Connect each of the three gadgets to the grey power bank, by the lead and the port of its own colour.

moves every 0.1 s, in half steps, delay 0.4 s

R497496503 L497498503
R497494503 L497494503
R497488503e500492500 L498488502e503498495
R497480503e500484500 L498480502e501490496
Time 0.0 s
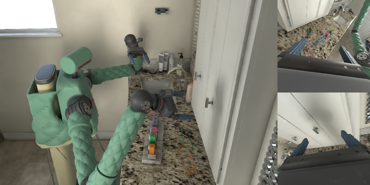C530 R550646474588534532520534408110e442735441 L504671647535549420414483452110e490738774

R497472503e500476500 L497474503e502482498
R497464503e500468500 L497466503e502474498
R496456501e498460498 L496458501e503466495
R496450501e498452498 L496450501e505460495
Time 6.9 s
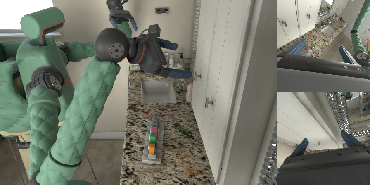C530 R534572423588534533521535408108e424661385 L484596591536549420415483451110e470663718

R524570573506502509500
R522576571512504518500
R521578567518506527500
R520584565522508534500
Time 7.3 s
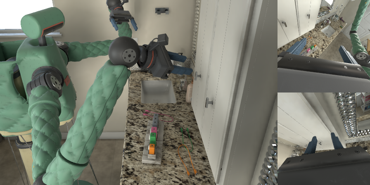C530 R541585437588534532520535408026e426668387 L484596591536549420415483451110e470662718

R517582560520510537500
R517586558520510537500e507462496 L497498503
R514588556518512537500e533490509
R514590554516514537500
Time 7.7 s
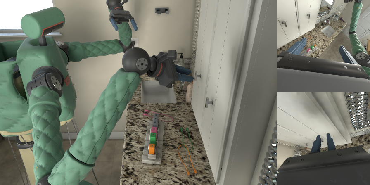C530 R547602452583545533510547412020e425665386 L484596591536549420415483451110e470662718

R513592552515516540500
R513594550511518541500
R513592548508518537500
R510594547506520538500
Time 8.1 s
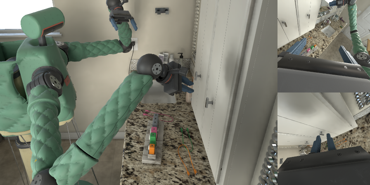C530 R551622465571561534487559420020e429661387 L484596591536549420415483451110e470663718

R509594543502522536500
R507592541497522533500
R506594538495522532500
R507596533492524530500
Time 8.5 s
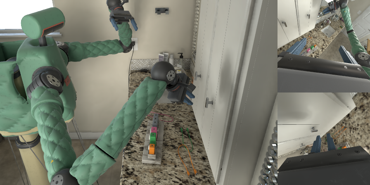C530 R555644475555578531459557429020e442670394 L484597591536549420415483451110e470662718

R509598531487526527500
R506596529485526524500
R505598525484526522500e544528542
R505600523481524518500e538514533
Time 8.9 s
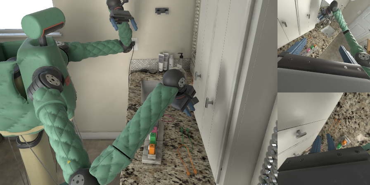C530 R557665484538590521435542437020e453678402 L484596591536549420415483451110e470662718

R502598520481524514500e535504527
R502598518480524511500e535504527
R503598516479522509500e534520536
R503600514479522507500e534532542
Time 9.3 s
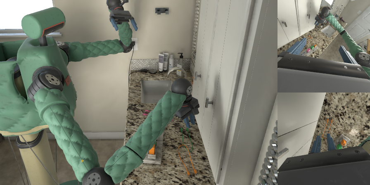C530 R560688489523597505417522448020e461683409 L484596591536549420415483451110e470662718

R503598512478520505500e532518534
R502600510478518503500e532516534
R501590506482516500500
R499582504484514499500
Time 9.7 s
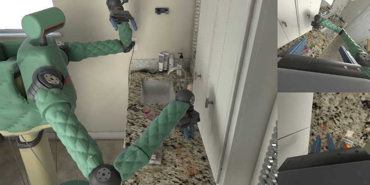C530 R561708493515598488409509460020e465684413 L484596591536549420415483451110e470662718

R498574502485512499500
R498566502487510497500
R498556502489508498500
R497548503491506498500
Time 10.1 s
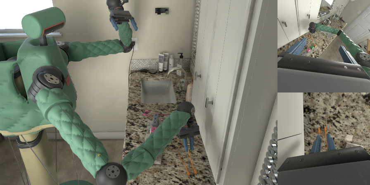C530 R562732494510595470404501473020e470690419 L484597591536549420415483451110e470662718

R498536500493504497500
R498528500496504499500
R498512500
R497502503
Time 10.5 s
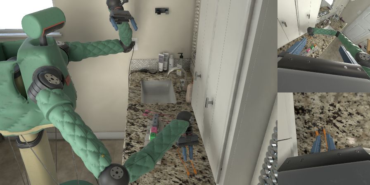C530 R562746494508592461402500480020e471695424 L484596591536549420415483451110e470662718

hold
hold
hold
hold
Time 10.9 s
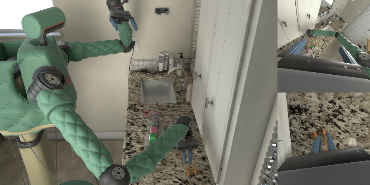C530 R562752494508591458402500483020e471697425 L484596591536549420415483451110e471662718

hold
R496494501
R494492501
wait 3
R500506498
R501518494
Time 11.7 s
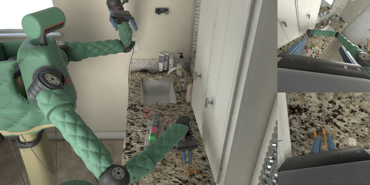C530 R562751494508591458402500483020e471697424 L484596591536549420415483451110e471662718

R500528490
R502532489
R502532489
R501528494500498500500
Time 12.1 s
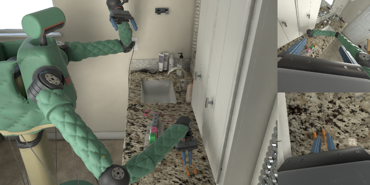C530 R562754494508591458402500483020e471698424 L484596591536549420415483451110e471662718

R499524496
R499518496
R498512498
R498508500
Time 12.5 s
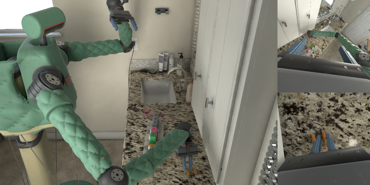C530 R563760491507591458402500483020e470699424 L484596591536549420415483451110e471662718

R498504500
hold
hold
R498494502500500500480
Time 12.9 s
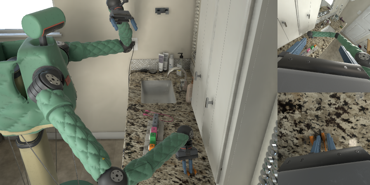C530 R563765491508591458402500482020e469701425 L484596591536549420415483451110e470662718

hold
hold
hold
hold
hold
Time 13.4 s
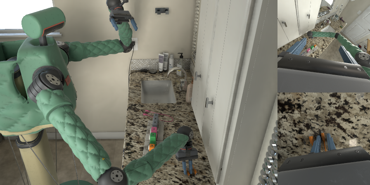C530 R563766490508591459402500482020e469701425 L484596591536549420415483451110e470662718

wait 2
R498480500
R496460501
R492438500
R480428500
R451432502508502498500e485474470
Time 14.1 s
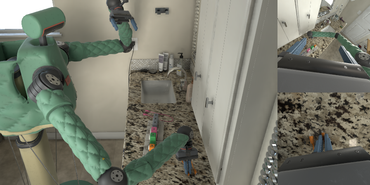C530 R563765490507591459402500482008e469701425 L484596591536549420415483451110e470662718

R420442501518504498500
R405450504526504496500
R399460507530504496500
R398464510532504497500
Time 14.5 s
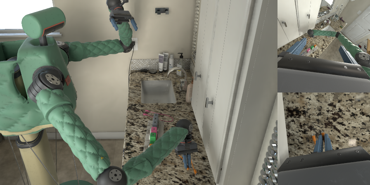C530 R558751490508592461402501482008e467695419 L484597591536549420414483451110e471662718

R399466514534504499500
R398470518536506498500
R394472521538506498500
R394472523541506499500
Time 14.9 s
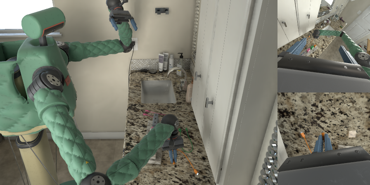C530 R537742491511597480401508486008e451688404 L484596591536549420414483451110e471662718

R397472526543506499500
R398474530547506500500
R405474535551506501500
R421478540554506503500
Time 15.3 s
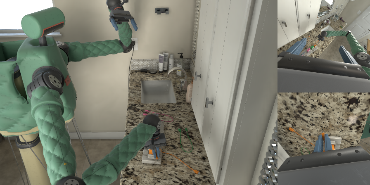C530 R515736495512599507401513493008e432674391 L484596591536549420414483451110e470662718

R438482542554506503500
R458484544554506503500
R481488543552504503500
R509494541550504505500
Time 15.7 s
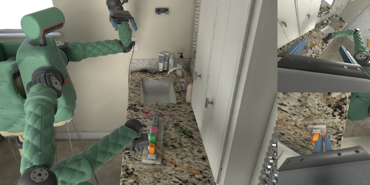C530 R497731501513592537401514501008e418656383 L484596591536549420414483451110e470662718

R534498542548504506500
R554502540544504505500
R565506535538502504500
R563506527527500502500
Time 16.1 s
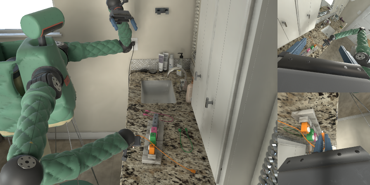C530 R490729511513572569401509509008e411641381 L484596591536549420415483451110e470663718

R558506520519500502500e535578519
R548506514511502502500
R539506512
R530504508
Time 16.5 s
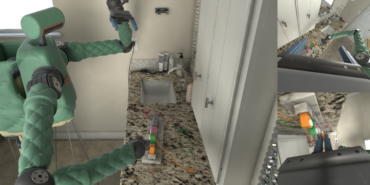C530 R503730518511548587401501512008e416656382 L484596591536549420415483451110e470662718

R524502505
R513500503
R502498502
hold
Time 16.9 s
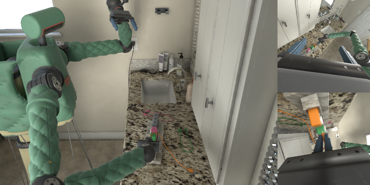C530 R514732521511542590401499513008e423670386 L484596591536549420415483451110e470662718

hold
hold
hold
hold
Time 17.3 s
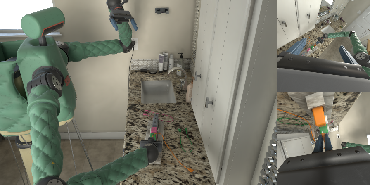C530 R516733521511542590401499513008e424672387 L484596591536549420415483451110e470662718

hold
hold
R496500501
R496504501500498498500
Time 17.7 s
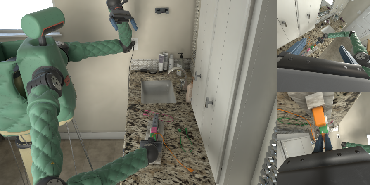C530 R516733521511542590401499513008e424671387 L484596591536549420415483451110e470662718

R496506501502498498500
R498506500
R498506500502500498500
R498506500
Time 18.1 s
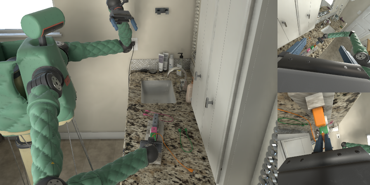C530 R516733521511542590401500512008e424672387 L484596591536549420415483451110e470662718

R496504499
R496502499
hold
R498500500
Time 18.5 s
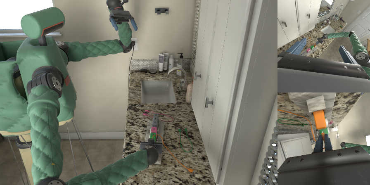C530 R516736521511541591401501512008e423673387 L484596591536549420415483451110e470662718

R498502500
R498504500
R498504502
R497508503
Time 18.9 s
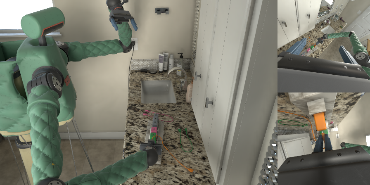C530 R516736521511541591401501512008e423673387 L484596591536549420415483451110e470662718

R497510503
R498512502
R498512502
R497512503
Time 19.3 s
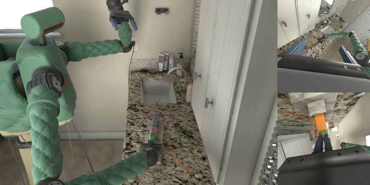C530 R516737521511540591401501512008e423674388 L484596591536549420415483451110e470662718

hold
R498514502
hold
hold
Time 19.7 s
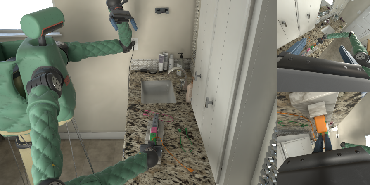C530 R516738521511540591401501512008e423675388 L484596591536549420414483451110e470662718

R497506505496500501511
R497500503
R497498503
R497494503
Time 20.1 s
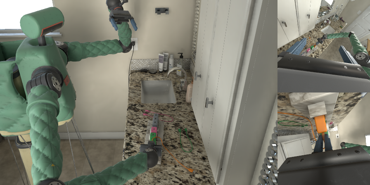C530 R516738521511540591401501512008e423675388 L484596591536549420414483451110e470663718

R494488489
R493482475
R491476459
R489472451500500498500
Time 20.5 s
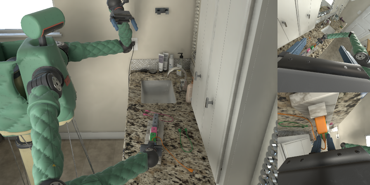C530 R516739521511541591401500512019e424675388 L485597591536549420415483451110e470663718

R487460460498498492500
R487448476497494484500
R485450497492490471500
R485456516487486460500
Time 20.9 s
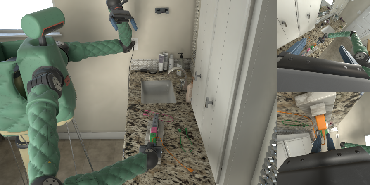C530 R515735514511541590401501512019e421669386 L484596591536549420414483451110e470662718

R486466530486484456500
R488470537486482454500
R493476542486482456500
R496480546484482456500
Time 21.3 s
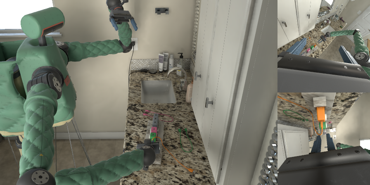C530 R512725510513543589402517506019e417657383 L484596591536549420415483451110e470662718

R500484549484482456500
R505488550485482458524
R509492553482480457500
R514492554482480457500
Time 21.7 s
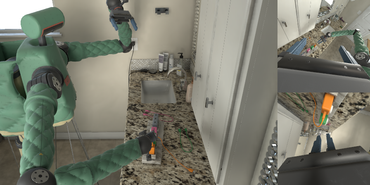C530 R511720518517548586414549489019e417657383 L484596591536549420415483451110e470662718

R519494557483480459500
R522498557481480459500
R528502555481480459500
R533502556481478459500
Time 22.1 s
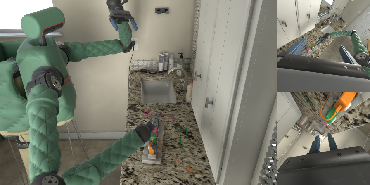C530 R513718531521553582440574468043e425669387 L484596591536549420415483451110e470662718

R539504557481476459500
R541508557479476461500
R545512556479478461500
R549512555479478461500e568544559
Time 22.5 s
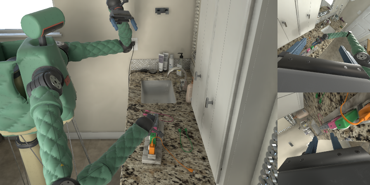C530 R520718543525557578472582450043e436683395 L484596591536549420415483451110e470662718

R555514554477476462500
R556516551477476462500
R560522550477474462500
R564524550478474464500
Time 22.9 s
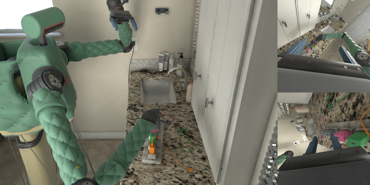C530 R529721554528560575502578437043e446692403 L484596591536549420415483451110e470662718

R568526549478474464500
R567530545476474464500e563512564
R566534541476474464500e558508561
R565536537476476466500e554508562
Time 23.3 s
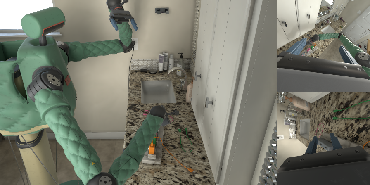C530 R543726565532564570535561429043e460699416 L484596591536549420415483451110e470662718

R560540532477476470500
R553540527480478472500
R542542522480480476500
R532540514484482481500
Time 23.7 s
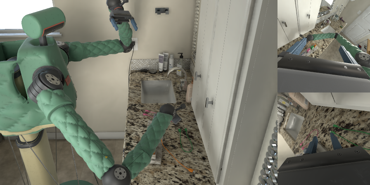C530 R560735575536567565565531431043e475702431 L484597591536549420415483451110e471662718

R523538511489488486500
R516536507494494491500
R507530505
R502522502
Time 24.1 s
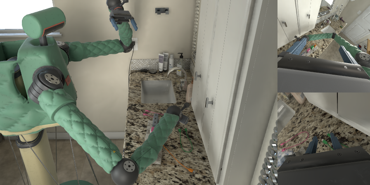C530 R570744580538570561580509440043e481703440 L484596591536549420415483451110e471662718

R500512500
hold
hold
hold
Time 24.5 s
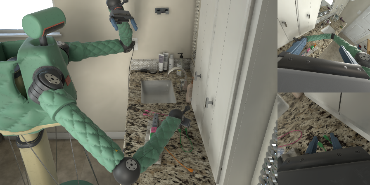C530 R573751581539570560582504442043e482705442 L484596591536549420415483451110e471662718

hold
R501508506498500500500
R504520511
R507530515
R507536515e513512530
R505534513e512510528
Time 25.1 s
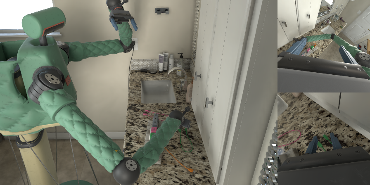C530 R573753581539570560582504442043e481706443 L484596591536549420415483451110e471662718

R504526507e507512525
R499520504e505514522
R497512503
R498506500
